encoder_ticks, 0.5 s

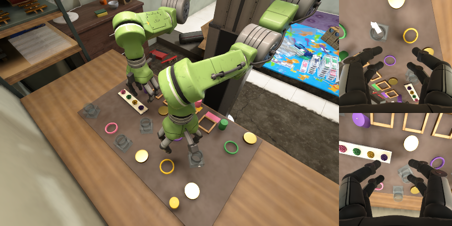R joints -16 -21 67 60 129 136 45, 455 -93 148, -1 0 -100, -17 98 0, 55, tips 18 -37 147, 18 34 147, -18 34 147, -18 -34 147. L joints -6 -3 54 56 129 135 -75, 528 150 151, 0 0 -100, 86 -50 0, 59, tips 18 41 146, 18 -34 147, -18 -34 147, -18 34 147. Torso joints 791. Base. Camera 697 276 606, -42 -40 -81, -66 75 -3
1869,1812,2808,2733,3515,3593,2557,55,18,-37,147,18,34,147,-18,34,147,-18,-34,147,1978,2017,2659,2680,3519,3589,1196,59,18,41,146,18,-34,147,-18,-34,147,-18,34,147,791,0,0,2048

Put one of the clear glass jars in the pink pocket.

1825,2018,2631,2630,3604,3457,2645,54,18,-35,147,18,35,147,-18,35,147,-18,-35,147,2051,1968,2586,2768,3563,3528,1412,54,18,35,146,18,-35,147,-18,-35,147,-18,35,147,791,0,0,2048
